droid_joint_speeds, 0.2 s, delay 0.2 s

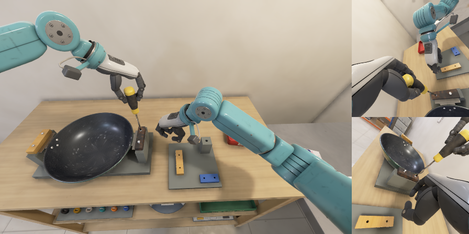R joints 54 20 -53 107 51 -79 3, 457 1 142, 0 0 -100, 49 87 0, 6, tips 17 32 106, 18 63 108, 6 43 75. L joints 104 43 -86 97 103 -62 -11, 512 117 294, 0 1 -100, -43 90 1, 23, tips 16 -26 125, 24 -64 126, 6 -63 125. Torso joints 318. Base. Head -3 46. Camera 144 -4 575, 70 -4 -72, -5 -100 0

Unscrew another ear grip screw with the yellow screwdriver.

[0.00, 0.00, 0.00, -0.01, 0.01, 0.00, -0.01, 0.94, 0.000, 0.000, 0.000, 0.000, 0.000, 0.000, 0.000, 0.000, 0.000, 0.05, -0.29, 0.01, 0.37, -1.14, -0.94, 2.61, 0.92, 0.000, 0.000, 0.000, 0.000, 0.000, 0.000, 0.000, 0.000, 0.000, 0.000, 0.000, 0.000, 0.00, 0.00, 0.00]
